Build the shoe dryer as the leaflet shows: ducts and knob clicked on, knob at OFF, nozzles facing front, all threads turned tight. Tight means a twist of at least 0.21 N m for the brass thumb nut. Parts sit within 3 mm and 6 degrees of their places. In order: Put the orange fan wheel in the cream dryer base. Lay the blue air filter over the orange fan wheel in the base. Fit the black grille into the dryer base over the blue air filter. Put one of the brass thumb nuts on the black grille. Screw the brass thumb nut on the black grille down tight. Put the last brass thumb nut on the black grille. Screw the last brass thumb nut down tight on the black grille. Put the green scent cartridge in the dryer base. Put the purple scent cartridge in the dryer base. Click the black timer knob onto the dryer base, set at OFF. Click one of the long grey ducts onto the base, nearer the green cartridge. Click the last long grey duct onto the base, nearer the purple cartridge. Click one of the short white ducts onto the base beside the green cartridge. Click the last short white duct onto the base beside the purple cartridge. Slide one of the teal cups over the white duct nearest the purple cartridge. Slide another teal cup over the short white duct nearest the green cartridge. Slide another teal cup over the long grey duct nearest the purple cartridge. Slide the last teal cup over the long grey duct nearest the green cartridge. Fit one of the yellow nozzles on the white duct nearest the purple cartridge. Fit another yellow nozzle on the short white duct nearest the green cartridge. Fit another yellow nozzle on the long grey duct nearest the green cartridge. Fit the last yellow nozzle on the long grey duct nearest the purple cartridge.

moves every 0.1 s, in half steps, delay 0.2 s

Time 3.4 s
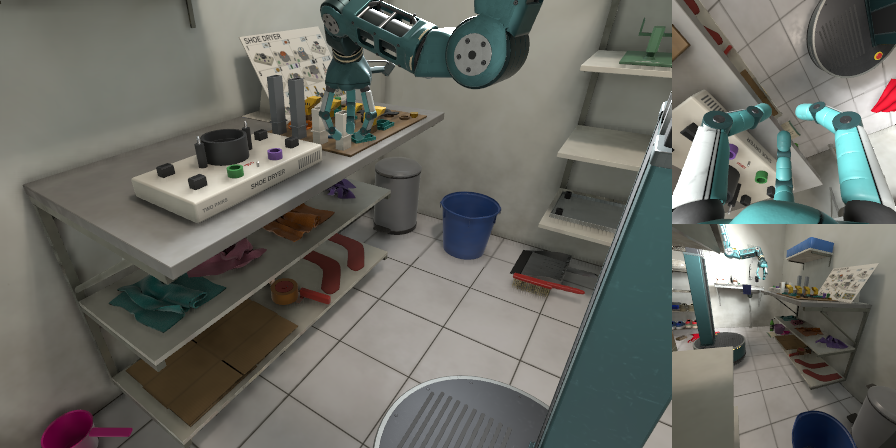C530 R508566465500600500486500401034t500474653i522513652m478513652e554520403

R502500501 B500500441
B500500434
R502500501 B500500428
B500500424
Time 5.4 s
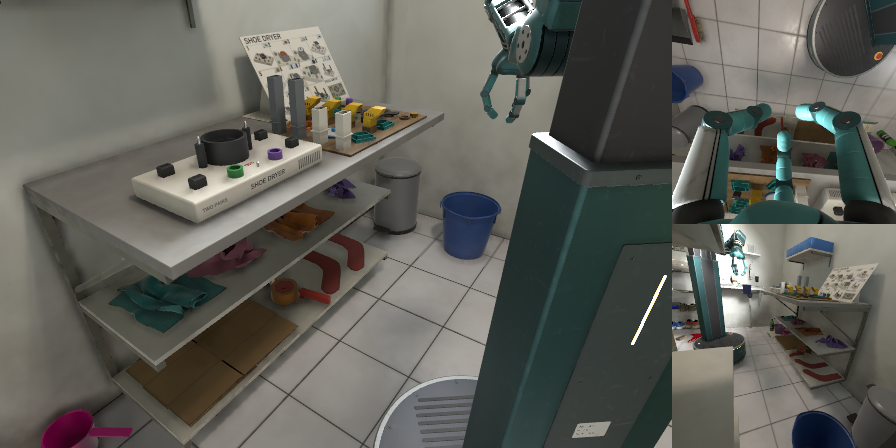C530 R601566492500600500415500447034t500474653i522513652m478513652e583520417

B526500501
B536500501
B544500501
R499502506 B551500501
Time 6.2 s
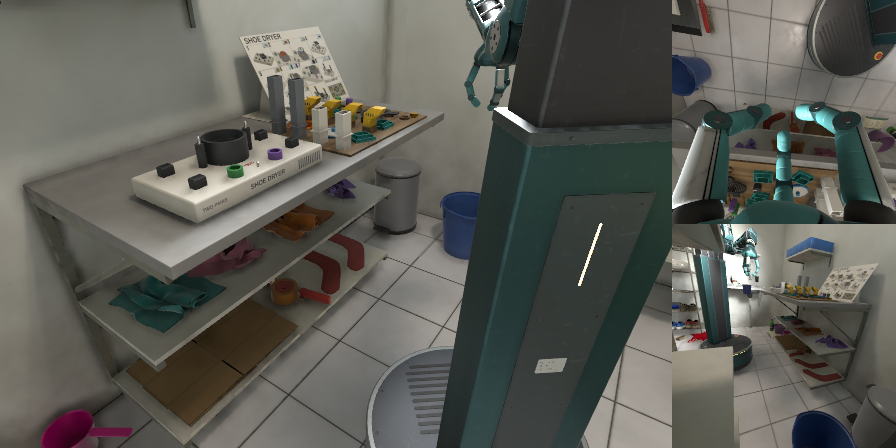C530 R599566522500600500416500446034t500474653i522513652m478513652e581520444

B570500501
B569500501
B566500501
B563500501
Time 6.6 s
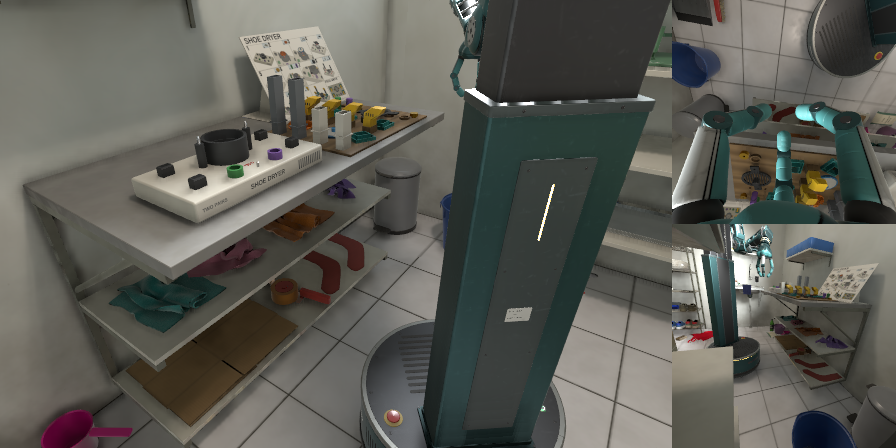C530 R597566552500600500416500446034t500474653i522513652m478513652e580520474

B558500501
B552500501
B545500501
B536500501
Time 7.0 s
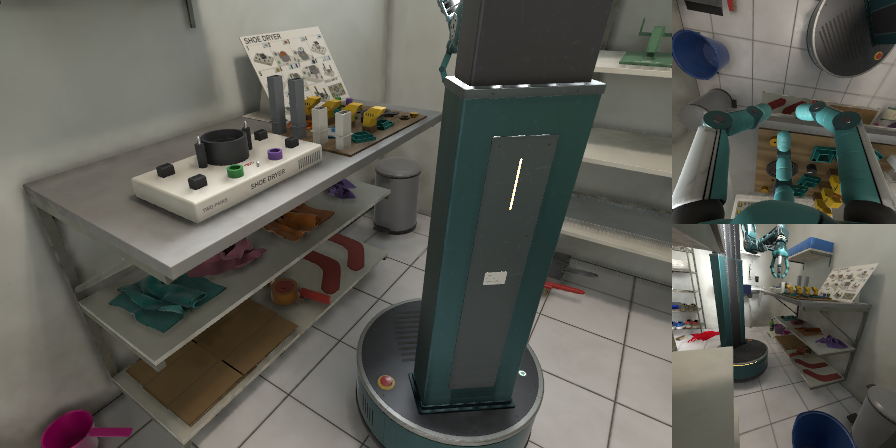C530 R595566578500600500416500446034t500474653i522513652m478513652e578520501

B527500500
B517500500
B508500501
B502500506
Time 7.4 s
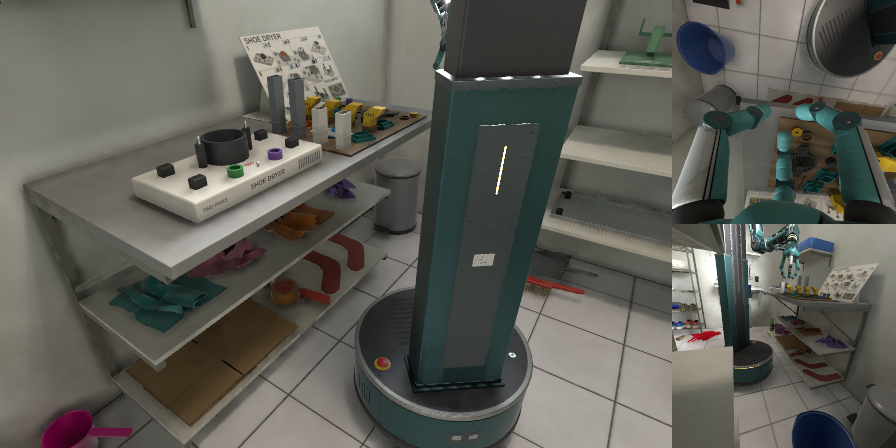C530 R594567593500600500416500446034t500474653i522513652m478513652e577520517

B499500517
B499500531
R498500502500498500500 B500500543
B500500554
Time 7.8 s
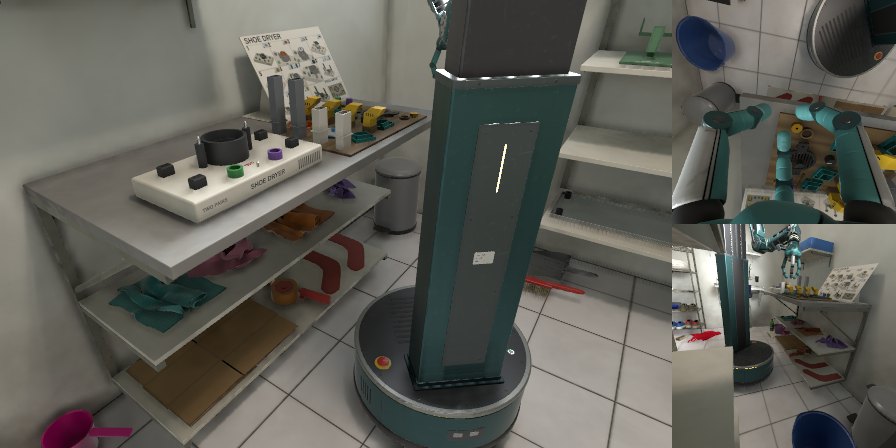C530 R590566594500600500418500443034t500474653i522513652m478513652e576520519

B500500563
R498500500 B500500571
B500500575
B500500577
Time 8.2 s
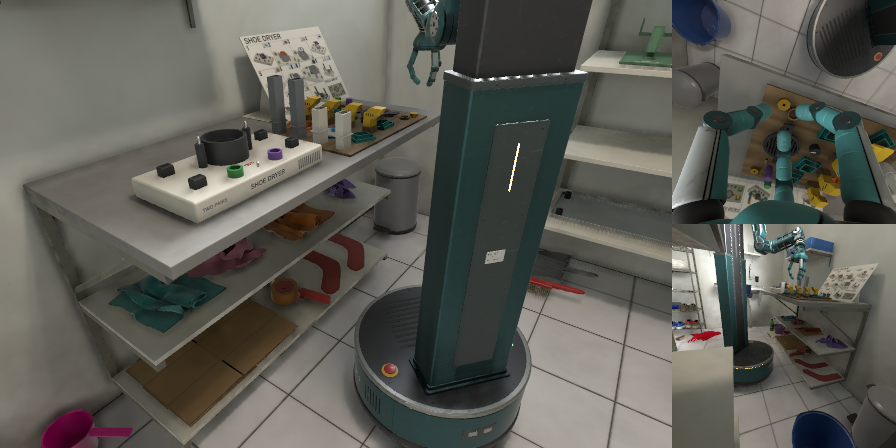C530 R570566595500600500429500429034t500474653i522513652m478513652e570520518

B500500576
R500500500 B500500573
B500500567
B500500559
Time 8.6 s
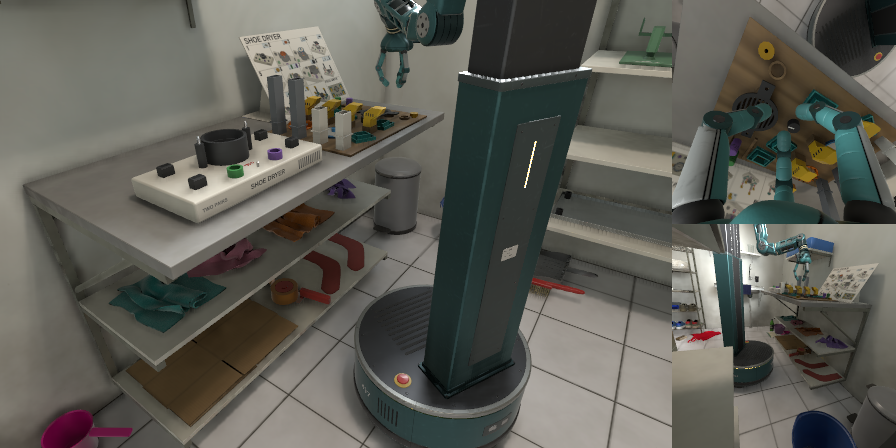C530 R545566590500600500447500415034t500474653i522513652m478513652e562520516

B500500549
B500500538
R502500501 B500500525
B500500512
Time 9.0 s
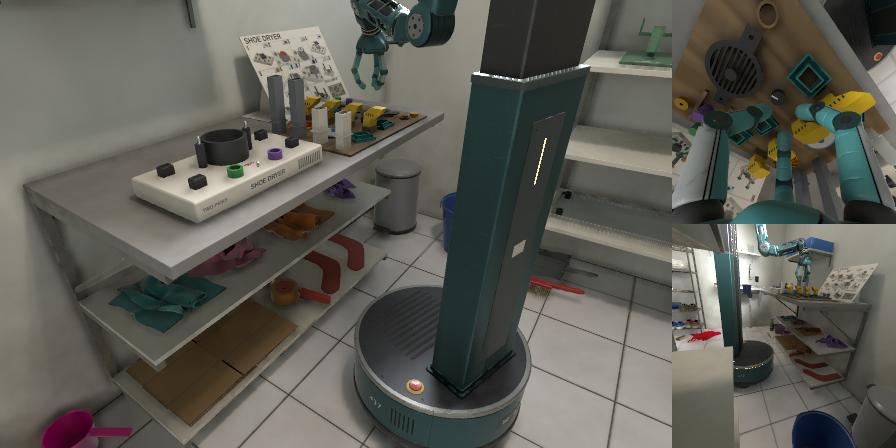C530 R527566583500600500462500408034t500474653i522513652m478513652e556520512

R503500502
hold
hold
hold
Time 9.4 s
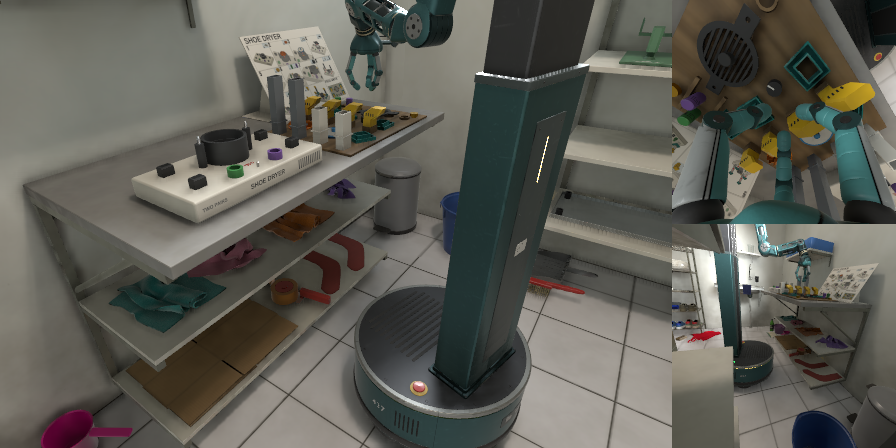C530 R524566581500600500465500406034t500474653i522513652m478513652e554520511

R489480498500494500500
R473464495500484500500
R446476494500470500500
R422498491500456500500
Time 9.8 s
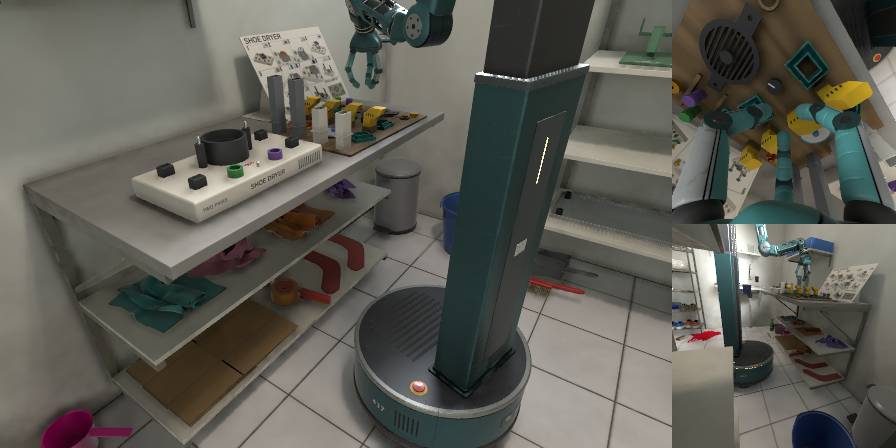C530 R523564581500600500468500405034t500474653i522513652m478513652e554520511

R409510489500448500500
R405514488500448500500
R407516489500448500500
R407514489499446502500
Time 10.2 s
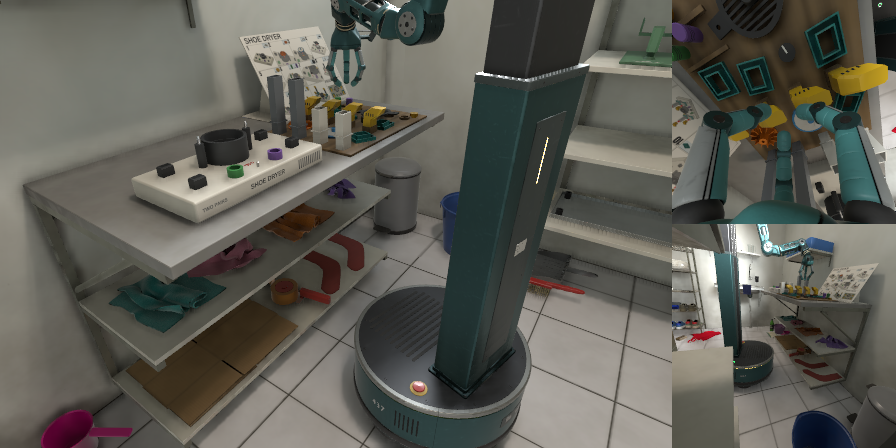C530 R506563579500600500500500400034t500474653i522513652m478513652e550519513

R408516488499446502500
R408520488501448503500
R414540489501452503500
R424558491501458503500
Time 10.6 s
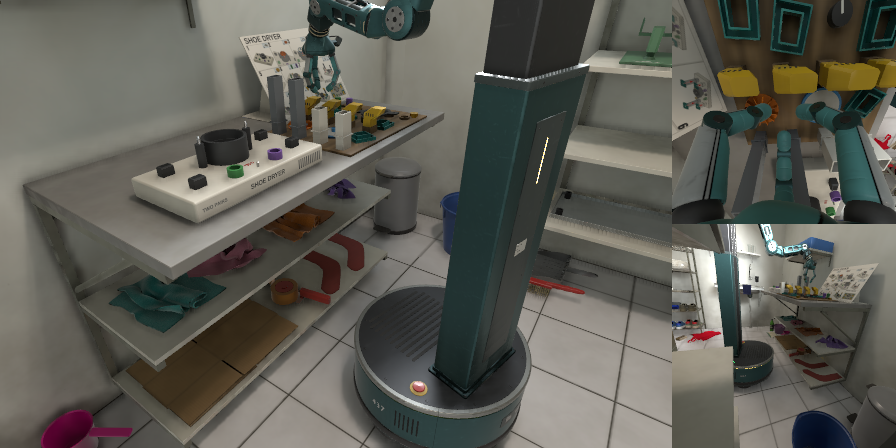C530 R486567577501600500538499408034t500474653i522513652m478513652e542516517

R450568494501472503500
R476564498501486503500
R494542499
hold
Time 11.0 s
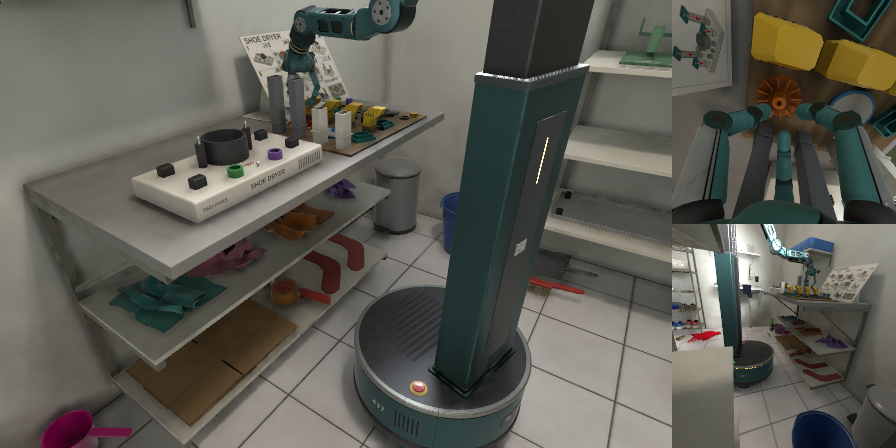C530 R472579575501600500561500421034t500474653i522513652m478513652e534513520

hold
R502500501500500500500
hold
R502500501
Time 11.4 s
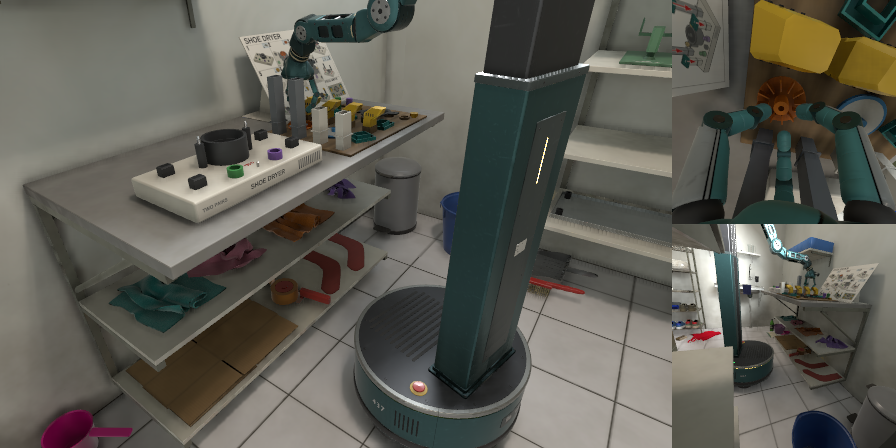C530 R472582575500600500562500421034t500474653i522513652m478513652e534512521

R502500501
R502502501
R497514505
R493528508
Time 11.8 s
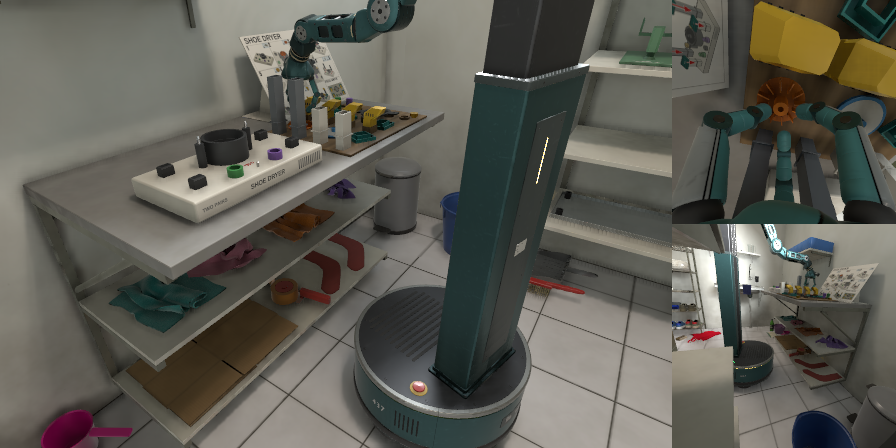C530 R472582575500600500562500422034t500474653i522513652m478513652e534512521

R494532506
R496528502
R498516499
hold
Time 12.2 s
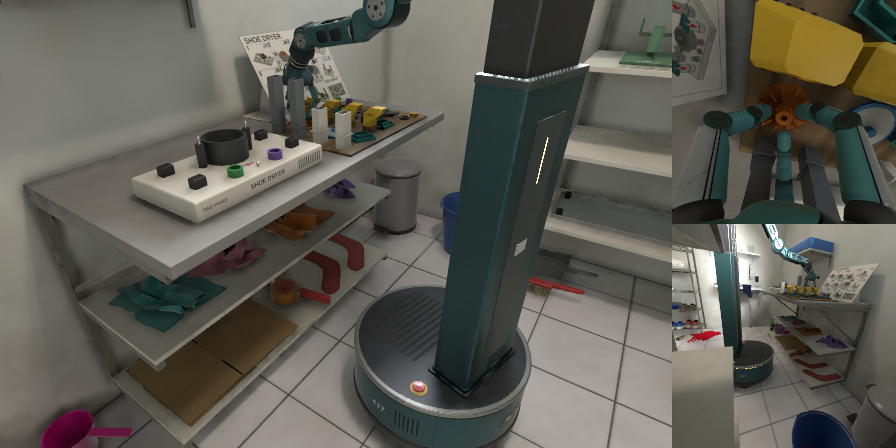C530 R471588576500600500562500421034t500474653i522513652m478513652e531510523

R501500498
hold
Rt500503500i498499500m502499500
Rt500509500i494496500m507496500
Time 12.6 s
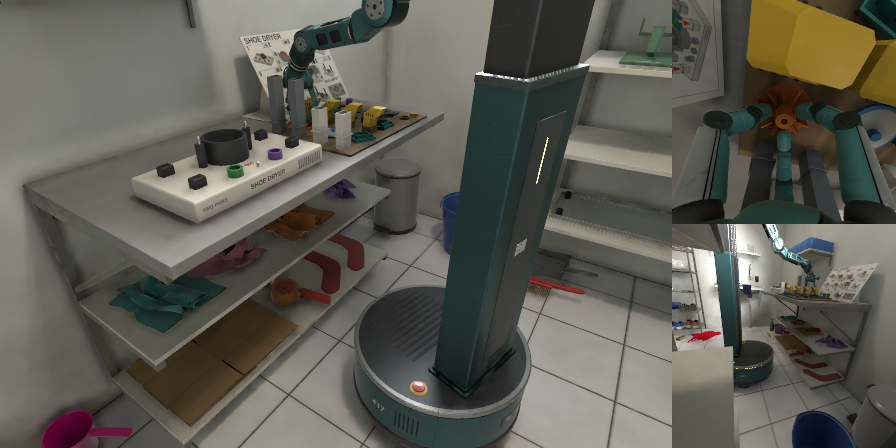C530 R471589576500600500562500421034t500474653i522513652m478513652e531510523

Rt500512500i490494500m510494500
Rt500503499i497498499m503498499
Rt500507497i490494496m509495496
Rt500512494i485491491m515491491
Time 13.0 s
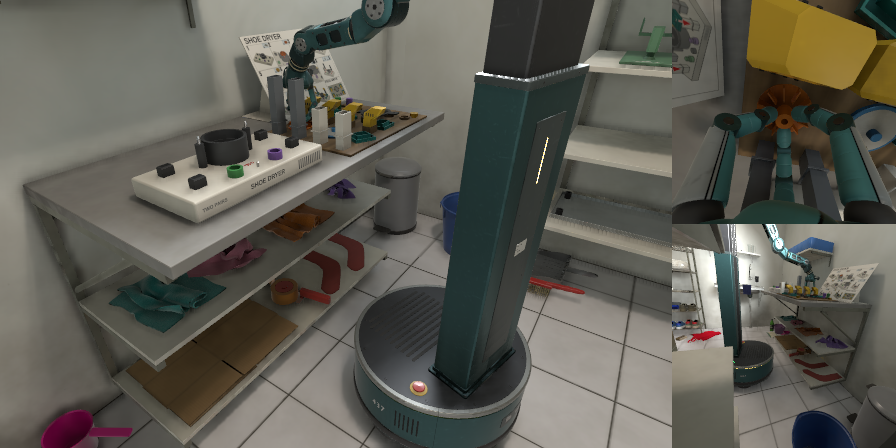C530 R471589576500600500562500421019t500483653i516509653m484509653e531510523

Rt500515493i482490490m518490490
hold
hold
R500472500
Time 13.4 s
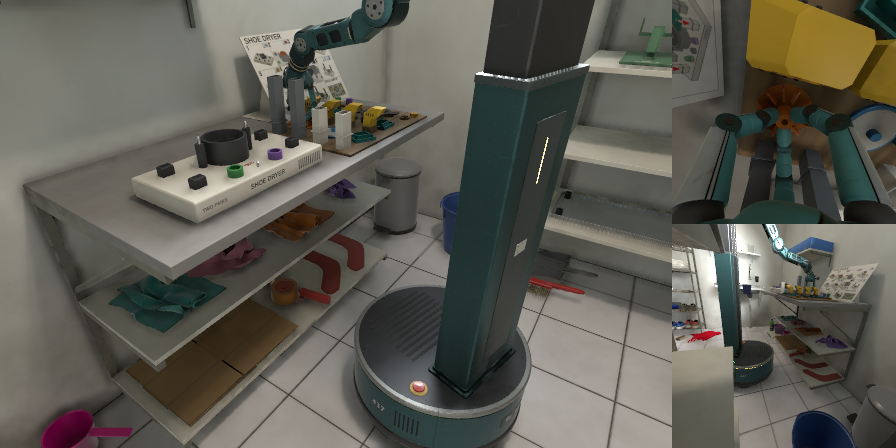C530 R471589576500600500562500421015t500485651i514508652m486508651e531510523

R500440500
R500410500
R502390501
R500374500
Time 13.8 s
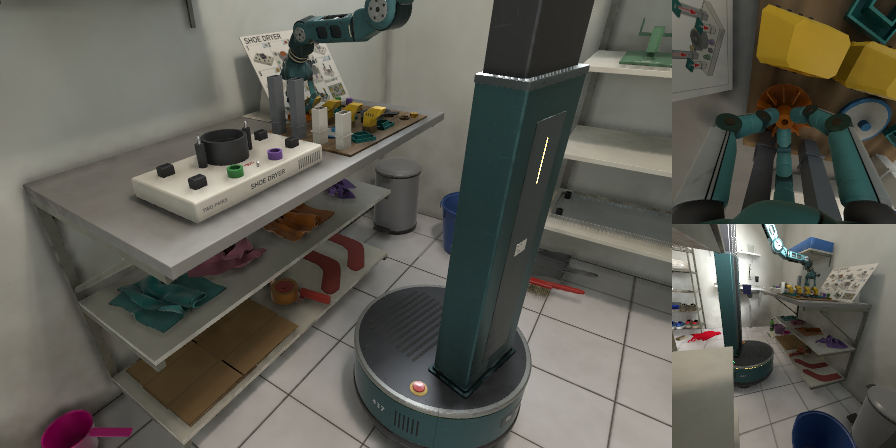C530 R471581576500600500562500421015t500485651i514508652m486508651e532511522

R500366500
R498364492
R496370479498498499500
R491404439498490499500
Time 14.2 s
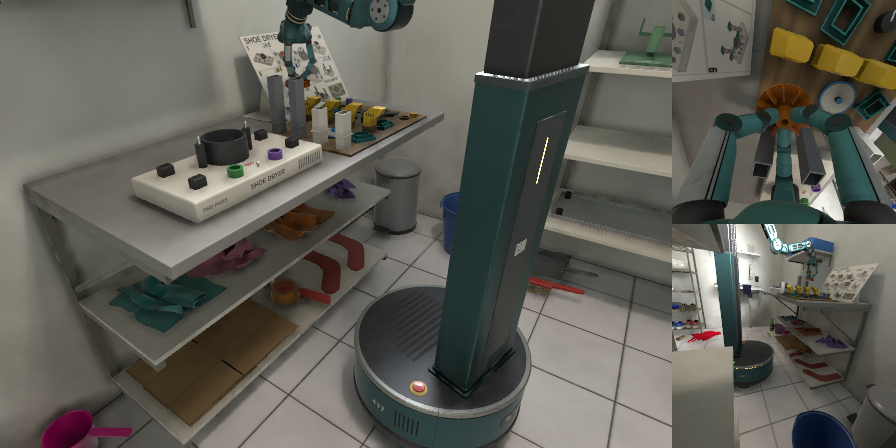C530 R471554576499600501562501421015t500485651i514508652m486508651e533512521

R488444398499484497500
R484488373499480497500
R480516368498480499500
R474532367498480499500
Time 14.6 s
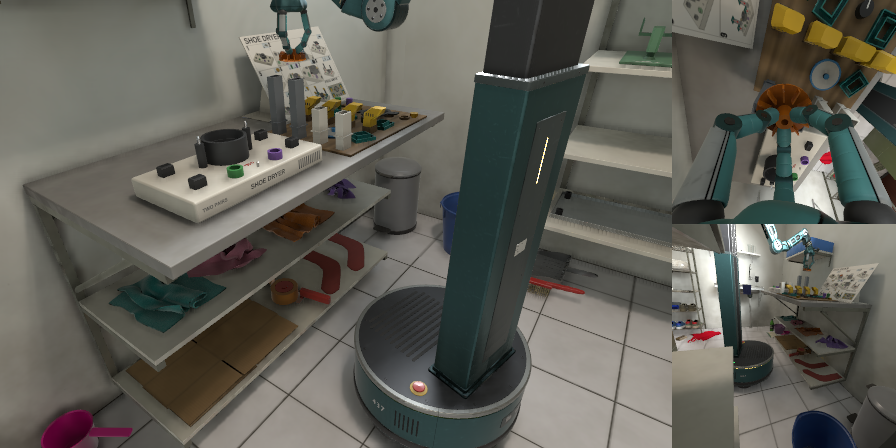C530 R469536561499600501568501427015t500485651i514508652m486508651e530511519

R469534371498480499500
R463534374498480499500
R454534376498480499500i482489490
R447534376497478501500
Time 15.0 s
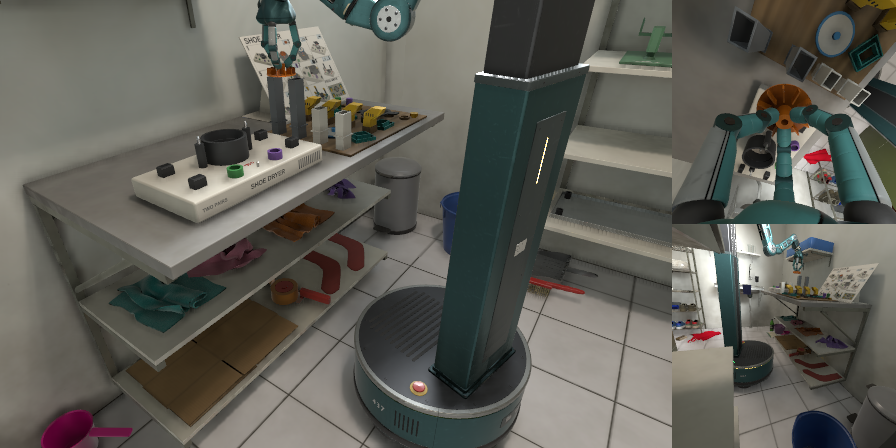C530 R463542533500600501578501438015t500485651i514508652m486508651e533515506

R442532378497478501500
R434530383499480502500
R429530387499480502500
R430532394499482502500
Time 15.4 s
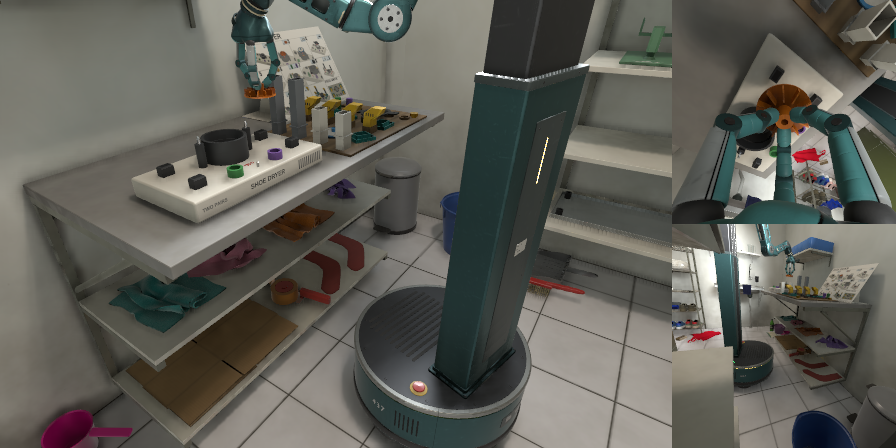C530 R452550506500600500587500451015t500485651i514508652m486508651e530514498

R436534404497484501500
R453542433497488501500
R474548466499494502500
R490532489
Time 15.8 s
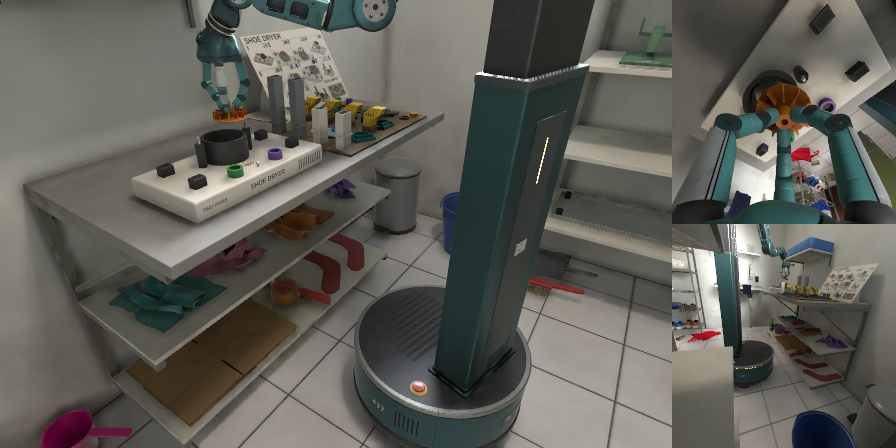C530 R438557484501600500593499463015t500485651i514508652m486508651e519508489

R498510499
Rt500513494i482489489
hold
R500502500
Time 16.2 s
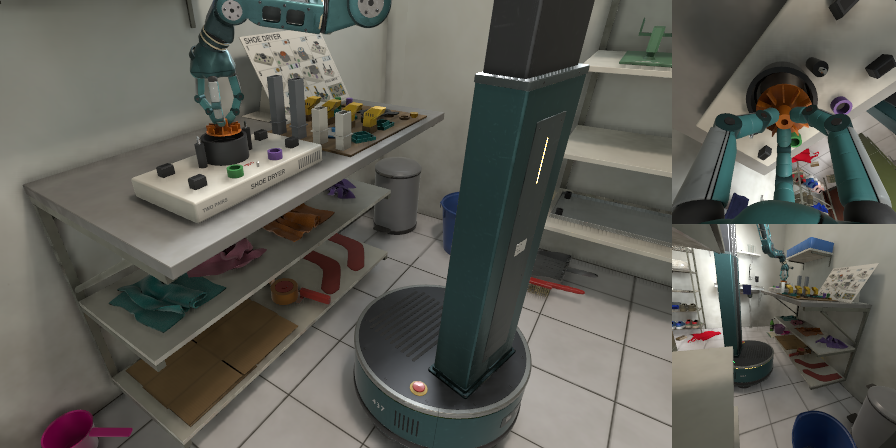C530 R436563482500600500593500464015t500485652i514508652m486508651e517506487

R495512501505500499500
R492522502510498499500
R494528503
R499534502503500499500
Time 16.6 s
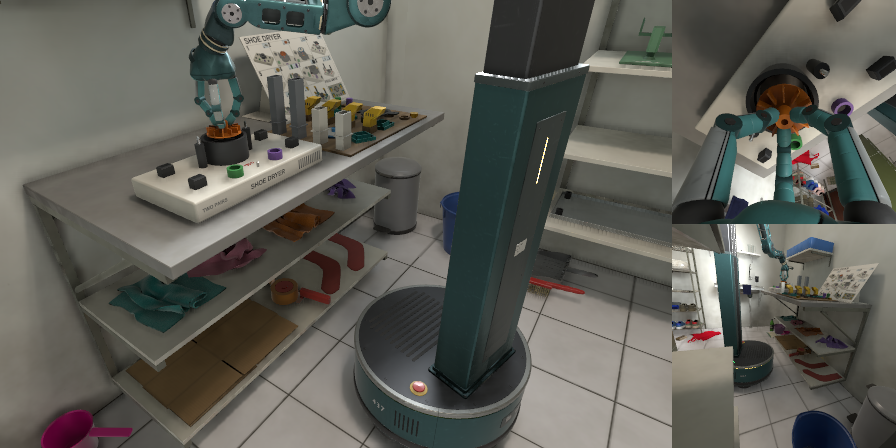C530 R435564482501600502593500464015t500485652i514508652m486508651e516506487

R501534503
R500532500
R500526500
R500520500
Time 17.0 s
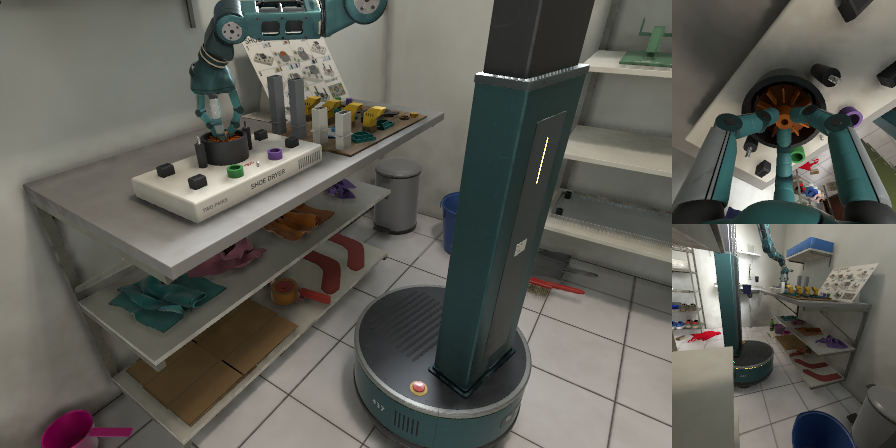C530 R435572482501600505593500464015t500485652i514508652m486508651e515505486

R500510500i482488488m516491491
Ri482488488
Ri482488488
Ri483488489
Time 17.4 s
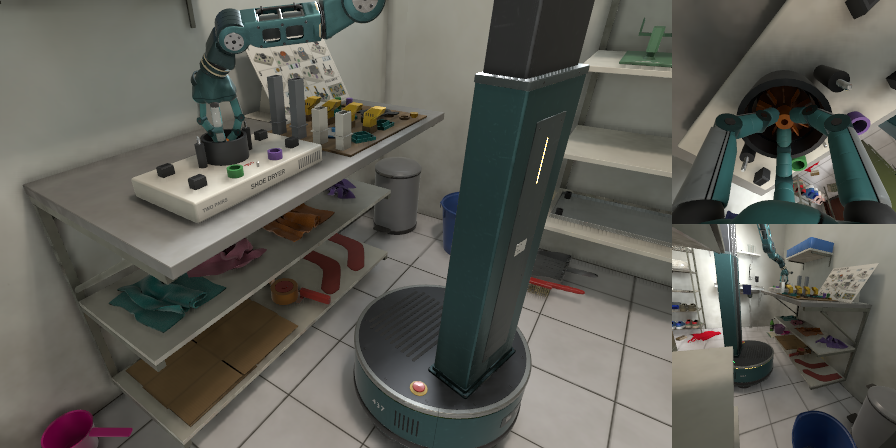C530 R435575482501600505593500464015t500485652i514508652m486508651e514504486

R500500500i483488489
R500506500i483488489
R500512500i483488489
Ri483488489
Ri482488488
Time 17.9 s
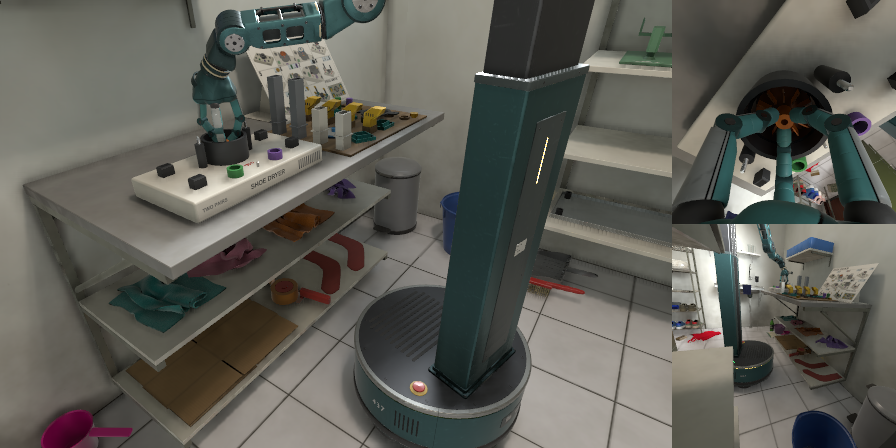C530 R435576482501600505593501464015t500485652i514508652m486508651e514504486

Ri483488488
Ri483488488
Rt500510495i487491492m512493494
Rt500503499i495497498m504498498
Rt500499500i500500501m499500500
Rt500499500i501500500m499501500
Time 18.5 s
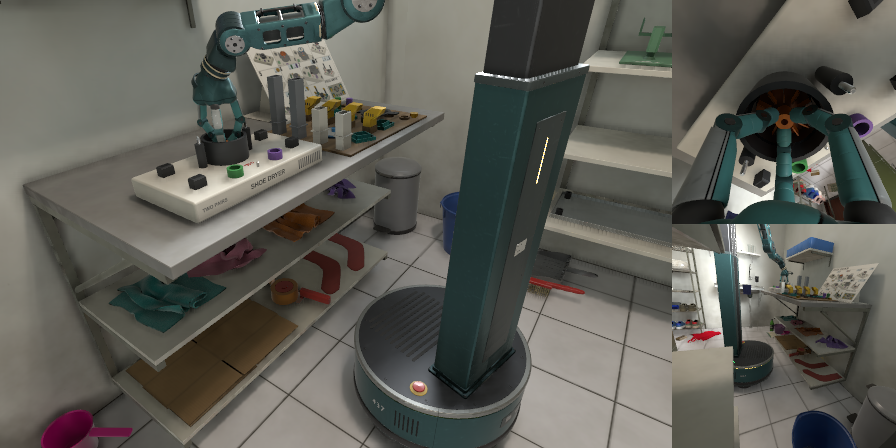C530 R434576482501600504593500464016t500484652i515508652m486508651e513504486

Rt500499500i501501500m498501500
Rt500498500i501501499m497502500
Rt500494499i504502499m493504500
Rt500492499i507504499m490506501
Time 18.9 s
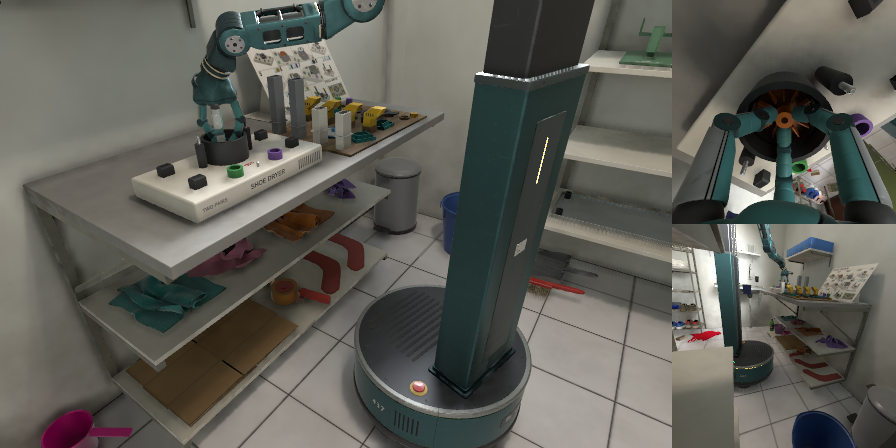C530 R434576482501600504593500464019t500482653i517510653m486508651e513504486

Rt500494500i508505500m487507502
R502502497i510506502m485508503
Ri511507503m484509504
Rt500497501i513507503m482510504
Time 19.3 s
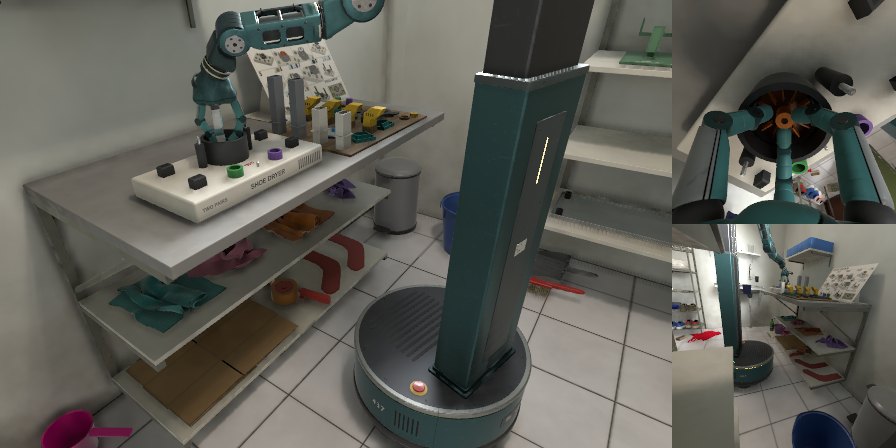C530 R434576483501600504593500464023t500476651i517510650m485508649e513504486

R502502497i514508504m481511505
R503498495t500497502i515509504m479512505
R503496495i516509504m479512504
R504494493t500497501i516509504m479512504
R506492494m479512504
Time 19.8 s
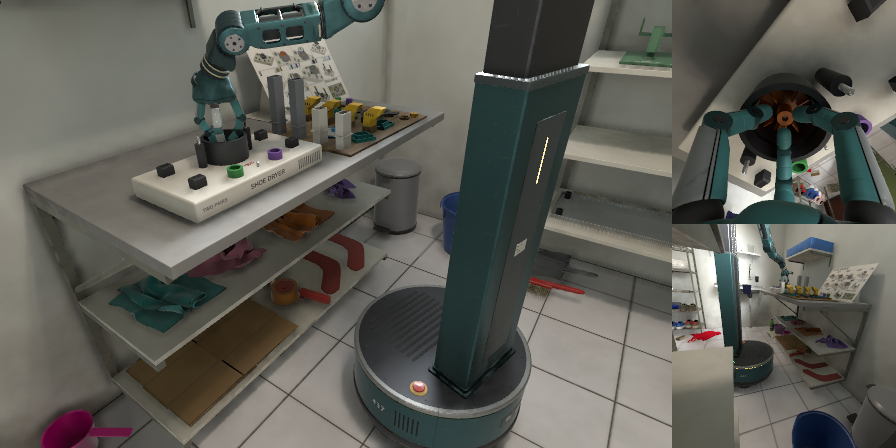C530 R434576483501600504593501465026t500475652i518510650m483510650e513504486

R507496492t500500499i514508503m480512503
hold
Rt500502499i506504501m486508502
Rt500501500i505503501m487507502
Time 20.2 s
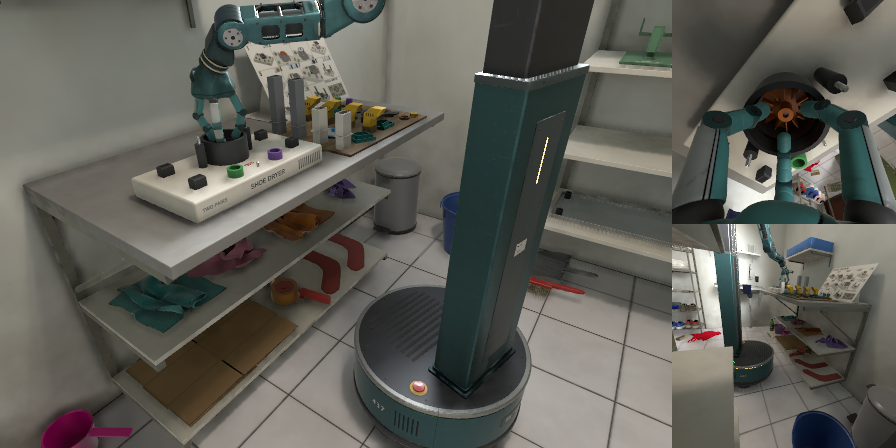C530 R434573483501600504593501464042t500472653i527516653m475514653e514504486

R506504494t500502500i501500500m494504501
R506482494t500503500i495497499m502499500
R508456498500502500500t500503500i494497499m504498500
R521426515502508501500i494496499
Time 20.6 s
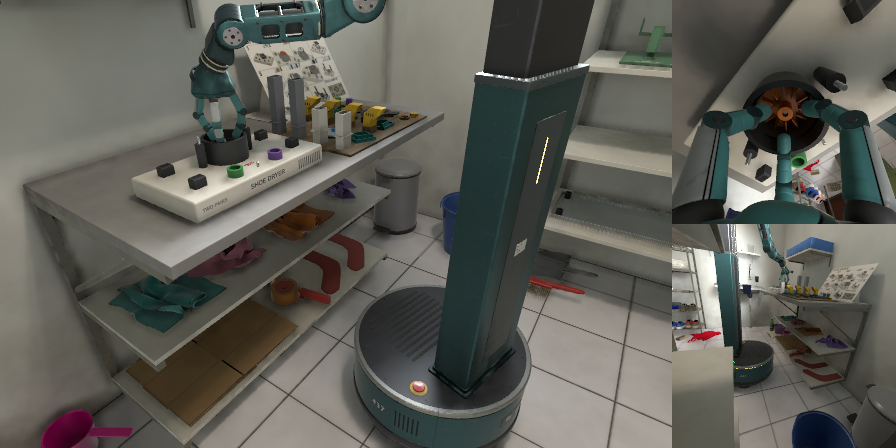C530 R434573483501600504593501464043t500474652i528516653m473515653e514504486

R544418535500516500500i495497500m505497500
R574444560500526500500t500501500i498499500m502499500
R598478578498534499500t500505498i494497497m506496497
R610500585498538499500t500500501i499499500m502499500
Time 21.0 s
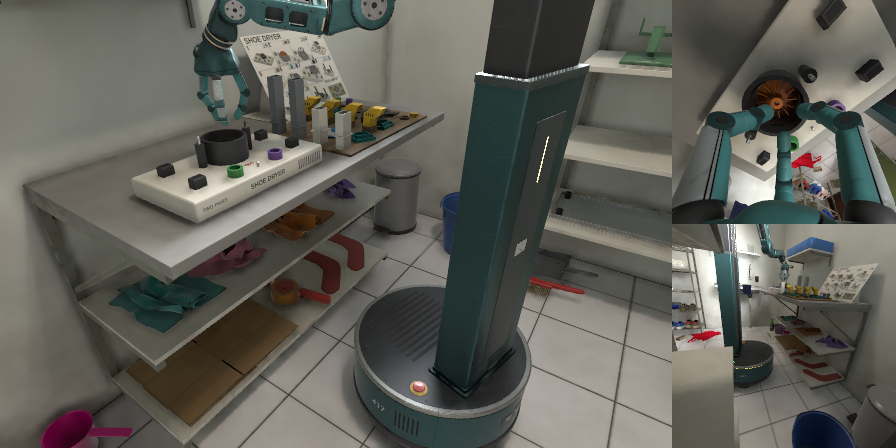C530 R439560485501600504591501459033t500477652i522513653m477513653e520508488

R611506588498538499500t500499501
R606508592499540497500
R601510596501542498500t500499500
R594510604500544500500
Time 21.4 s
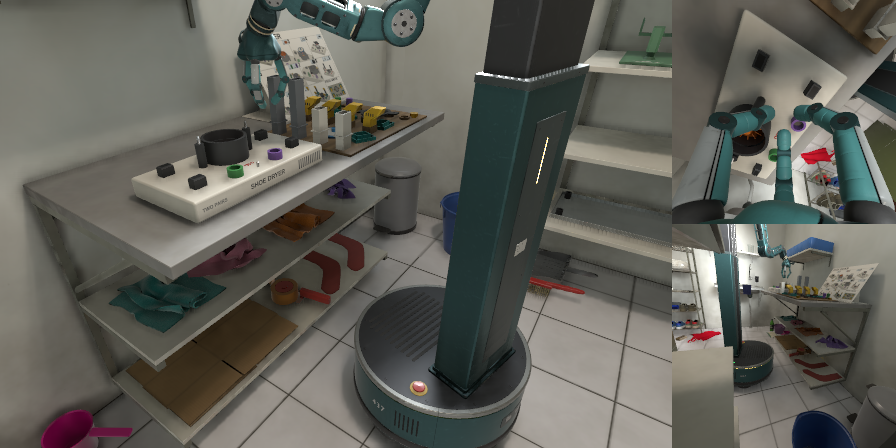C530 R461557503501600502578501437028t500478653i520511652m480511652e538517494

R589510610500544500500
R582510613500546500500
R576514616500546500500
R568524617500546500500
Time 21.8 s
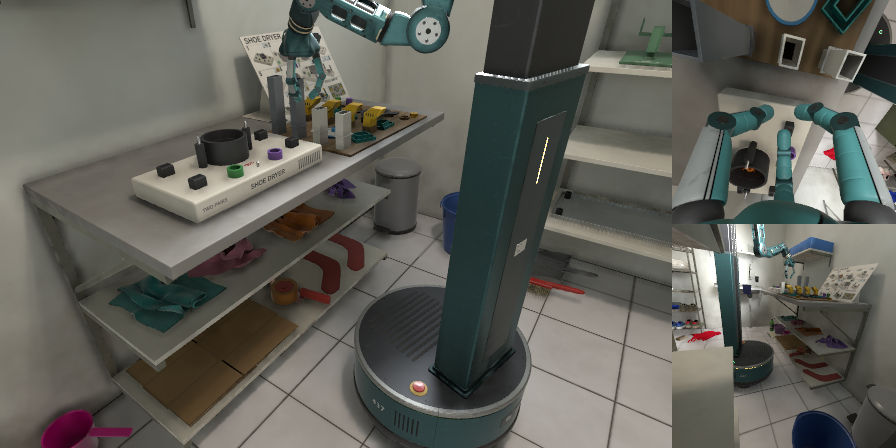C530 R481559524501600501554500416030t500477653i520512653m480512653e553521498

R560542612500544500500
R544574584501534498500
R525598552503520499500
R512594523
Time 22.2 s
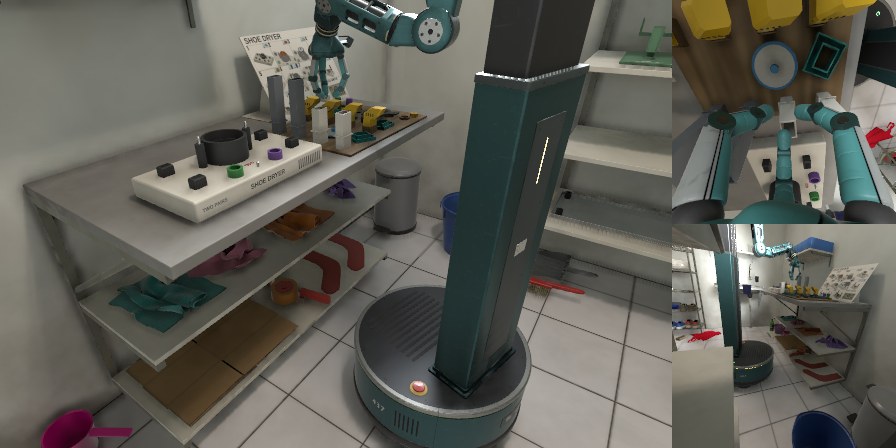C530 R495563545500600499527499404030t500477653i520512653m480512653e557521501

R505572507502504501500
R502540501
hold
hold
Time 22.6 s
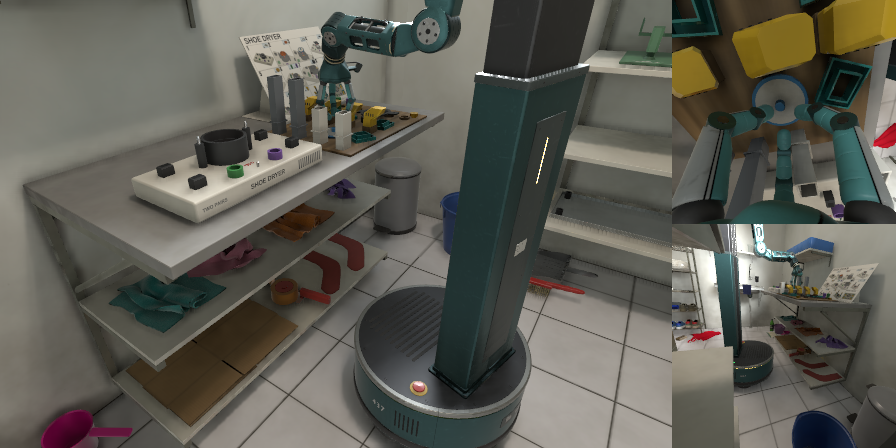C530 R500583555500600499514499401030t500477653i520512653m480512653e557521501

hold
R495516504
R491530507501498498500
R491532507
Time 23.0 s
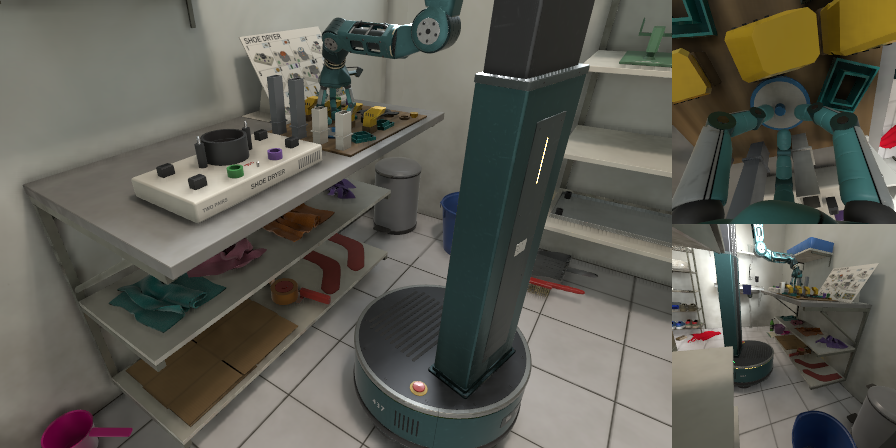C530 R500584555500600500514500401030t500477653i520512653m480512653e557521501

R496528502
R500518500
hold
hold
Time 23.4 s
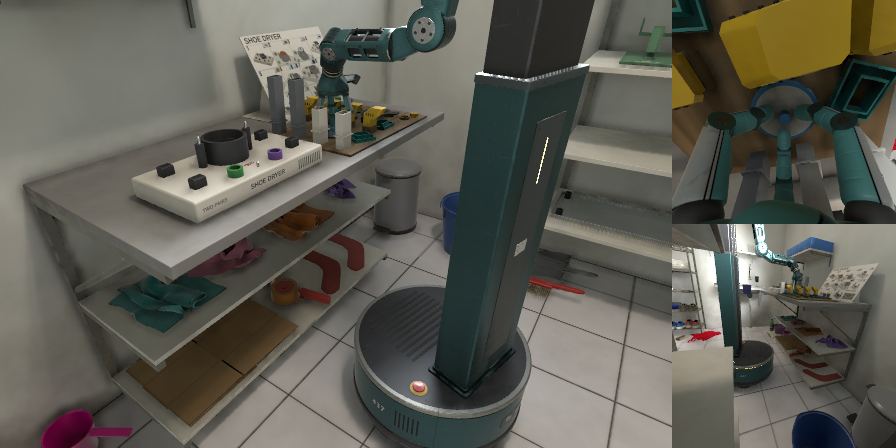C530 R498591556501600500515500401030t500477653i520512653m480512653e555521503

Rt500503500i497498500m503499500
Rt500505500i495497500m505497500
Rt500505500
Rt500505500i495497500m505497500
